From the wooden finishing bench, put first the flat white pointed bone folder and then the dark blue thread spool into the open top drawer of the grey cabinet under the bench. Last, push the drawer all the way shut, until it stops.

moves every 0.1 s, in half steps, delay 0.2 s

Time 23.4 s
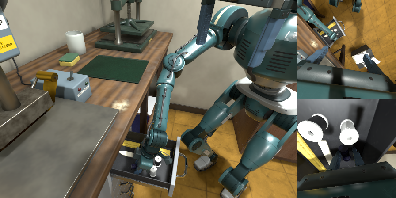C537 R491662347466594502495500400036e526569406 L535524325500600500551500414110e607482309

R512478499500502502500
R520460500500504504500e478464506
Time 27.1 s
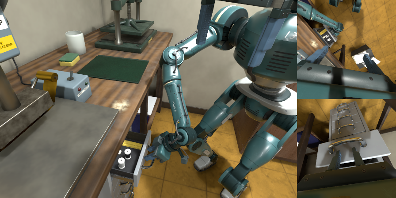C537 R496650358437575520470500405036e523564406 L535524325500600500551500414110e607483309

R445498513504502516500
R461500510503502512500e505516510
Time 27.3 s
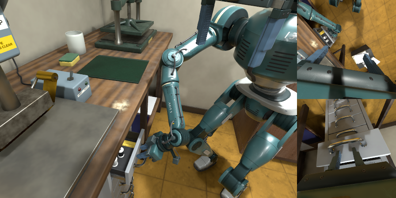C537 R490650360433571522469501405036e523565406 L535524325500600500551500414110e607483309

R471500509503500508500e503518510
R475500509500500504500
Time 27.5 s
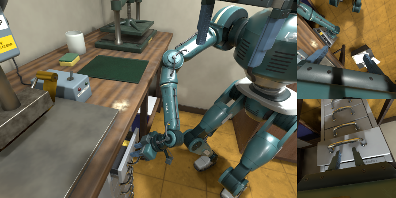C537 R484650361429567524468500405036e524567407 L535524325500600500551500414110e607482309

R477500506500500502500
R478500506
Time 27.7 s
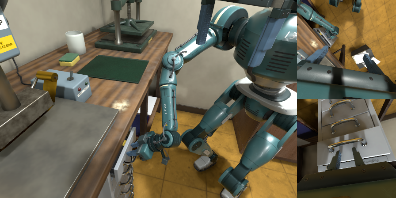C537 R481650362428565524468500405036e524568408 L535524325500600500551500414110e607482309

R478500506
R478500504
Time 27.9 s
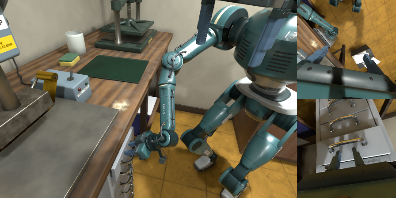C537 R479650363428564524468500405036e524568408 L535524325500600500551500414110e607482309

R480500504
hold
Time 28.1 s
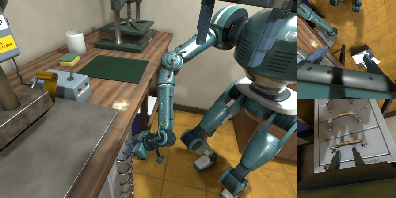C537 R476650363428564524468500405036e524568408 L535524325500600500551500414110e607482309

R494500503
hold
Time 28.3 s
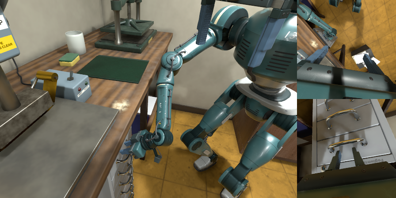C537 R475650364428565524468500405035e523568409 L535524325500600500551500414110e607482309

hold
R510494499
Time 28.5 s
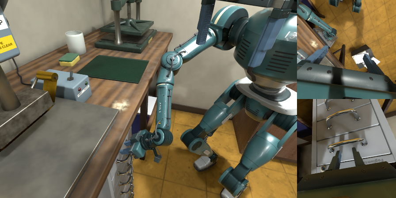C537 R475650364428565524469500405035e523568409 L535524325500600500551500414110e607482309

R527484493
R553474483
R570468477498500496540
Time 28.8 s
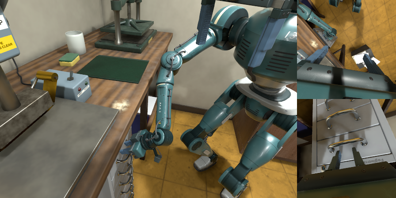C537 R478648363428565524468500405036e523567409 L534524325500600500551500414110e607482309

R586466471497498490540e495472488
R590466471497498486540e497472486
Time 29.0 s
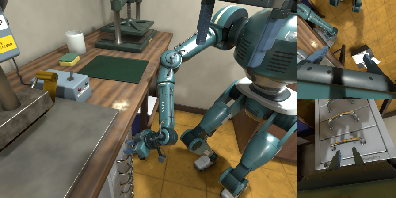C537 R483646361428565524469500405036e522565408 L535524325500600500551500414110e607482309

R587468469497498486540e502480484
R578472472497498486540e505486485
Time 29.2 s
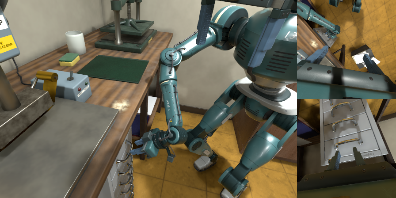C537 R493642358430568522470500405049e522562407 L535524325500600500551500414110e607483309

R560480478497498488540
R541486484497498492539
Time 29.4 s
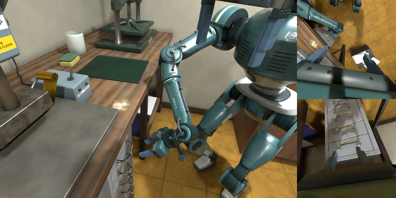C537 R504638354435573520471500404071e522560405 L535524325500600500551500414110e607482309

R521494492
hold
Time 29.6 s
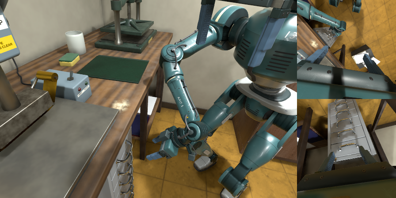C537 R508637353437575519471500404085e522560405 L535524325500600500551500414110e607482309

hold
hold
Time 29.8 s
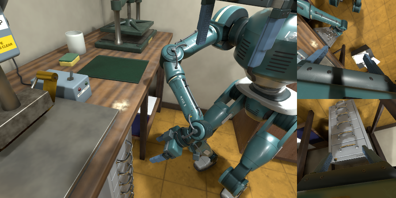C537 R510636352437575519472500404107e523560404 L535524325500600500551500414110e607482309

hold
hold
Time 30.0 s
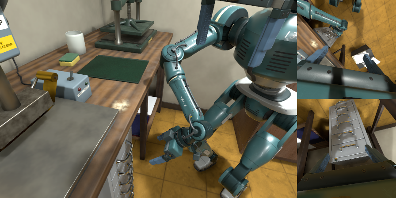C537 R509636352437575519471500404110e523560404 L535524325500600500551500414110e607482309

hold
hold
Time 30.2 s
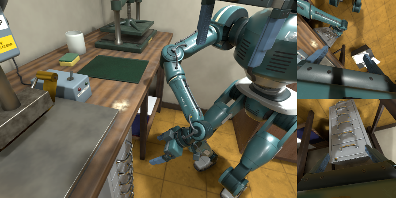C537 R509636352437575519472500404110e523560404 L535524325500600500551500414110e607482309

hold
hold
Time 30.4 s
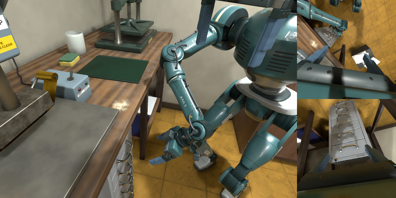C537 R509636352437575519472500404110e523560404 L535524325500600500551500414110e607482309

hold
hold
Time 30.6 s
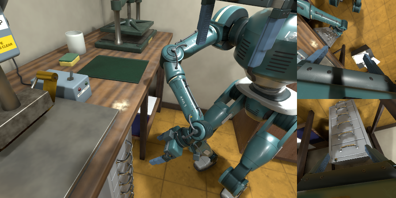C537 R509636352437575519472500404110e523560404 L535524325500600500551500414110e607482309

hold
hold
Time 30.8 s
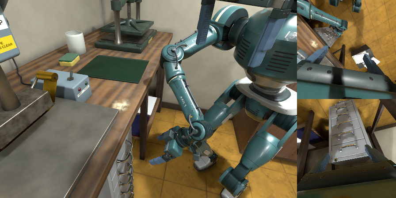C537 R509636352437575519472500404110e523560404 L535524325500600500551500414110e607482309

done
